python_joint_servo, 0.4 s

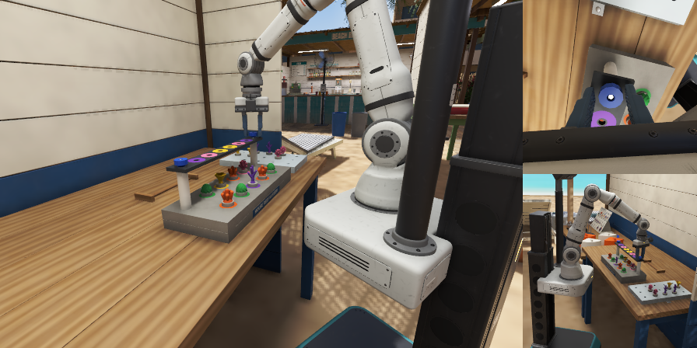R joints -15 12 113 0 55 -124, 492 115 170, 0 0 -100, -66 -75 0, 38. Torso joints 419. Base. Camera -263 633 314, 77 -56 -31, -59 -80 -2
arm.servo_j([-0.258, 0.211, 1.964, 0.004, 0.965, -2.164])
arm.gripper.move(0.038)
torso.move(0.419)
base.move(0.000, 0.000, 0.000)

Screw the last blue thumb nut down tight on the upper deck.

arm.servo_j([-0.259, 0.210, 1.964, 0.003, 0.967, -2.820])
arm.gripper.move(0.018)
